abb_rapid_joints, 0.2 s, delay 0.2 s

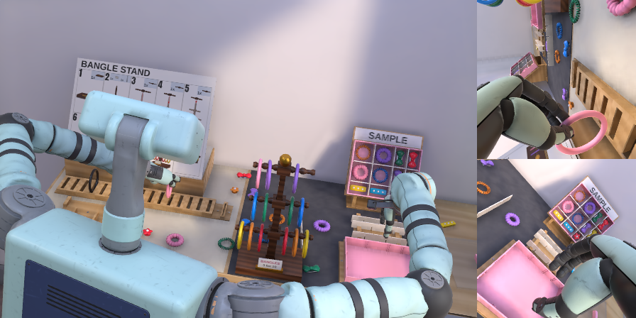R joints 75 74 -52 79 103 -68 25, 654 -359 934, 0 0 -100, 96 28 0, 38, tips 12 14 104, 18 65 106, 3 65 105. L joints 88 69 -98 89 42 -3 -1, 669 245 829, 70 12 -70, -23 97 -6, 4, tips 13 -30 104, 18 -47 105, 4 -47 105. Torso joints 171. Base. Camera -542 -430 1801, 79 31 -53, 41 -91 9
T_ROB_R: MoveAbsJ [74.8,73.9,-51.9,78.7,103.4,-68.5,24.7], vmax, fine, tool0;
T_ROB_R: g_MoveTo 38.2;
T_ROB_R: Set_thumb [12.2,14.0,104.4];
T_ROB_R: Set_index [18.1,64.8,105.7];
T_ROB_R: Set_middle [3.3,64.8,105.1];
T_ROB_L: MoveAbsJ [88.2,69.3,-98.4,89.4,42.1,-2.5,-1.0], vmax, fine, tool0;
T_ROB_L: g_MoveTo 4.3;
T_ROB_L: Set_thumb [13.2,-30.0,104.2];
T_ROB_L: Set_index [17.8,-46.9,105.3];
T_ROB_L: Set_middle [3.6,-46.8,104.9];
Set_torso [171.2];
Set_base [0.0,0.0,0.0];

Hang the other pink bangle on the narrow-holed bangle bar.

T_ROB_R: MoveAbsJ [74.8,73.8,-51.9,78.5,103.4,-68.5,24.6], vmax, fine, tool0;
T_ROB_R: g_MoveTo 38.3;
T_ROB_R: Set_thumb [12.3,13.7,104.4];
T_ROB_R: Set_index [18.0,64.9,105.7];
T_ROB_R: Set_middle [3.4,64.9,105.1];
T_ROB_L: MoveAbsJ [84.8,77.0,-89.9,104.4,41.6,-13.6,3.3], vmax, fine, tool0;
T_ROB_L: g_MoveTo 0.0;
T_ROB_L: Set_thumb [13.0,-36.0,102.0];
T_ROB_L: Set_index [17.6,-43.5,104.0];
T_ROB_L: Set_middle [3.7,-44.7,104.3];
Set_base [-0.1,-0.2,0.0];
